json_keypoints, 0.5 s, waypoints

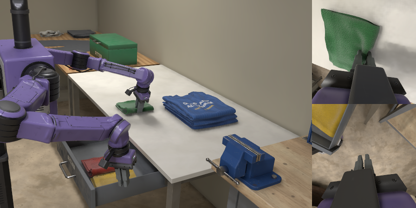R 268 -467 851, 14 1 -99, 70 -71 9, 9. L 626 158 821, 0 27 -96, -1 -96 -27, 16. Base. Camera -145 -1397 1546, 46 81 -37, 88 -47 5
{"right": {"points": [251.1, -467.2, 969.5, 257.7, -456.3, 849.3, 278.0, -476.8, 852.1]}, "left": {"points": [625.4, 126.2, 936.6, 625.8, 140.7, 816.1, 626.0, 175.7, 825.8]}, "base": [0.0, 0.0, 0.000]}

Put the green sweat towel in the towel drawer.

{"right": {"points": [252.2, -466.8, 969.5, 258.4, -455.7, 849.3, 279.0, -476.7, 852.0]}, "left": {"points": [625.7, 132.4, 933.3, 625.9, 150.2, 813.8, 626.1, 177.5, 821.2]}}
